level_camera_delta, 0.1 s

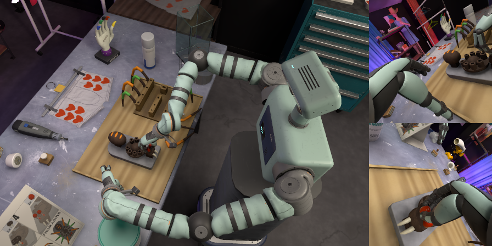R -103 1091 579, -1 100 0, -99 -1 -16, 10, tips 13 27 104, 20 49 105, 6 50 105. L -221 1047 427, 7 92 39, 60 28 -75, 81, tips 13 10 103, 18 -89 104, 3 -90 105. Base. Camera 2173, 4 83 55, 100 -5 0

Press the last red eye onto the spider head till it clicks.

R500503500500500500490t504524490i497488495m499488495 L500500500 B500500500
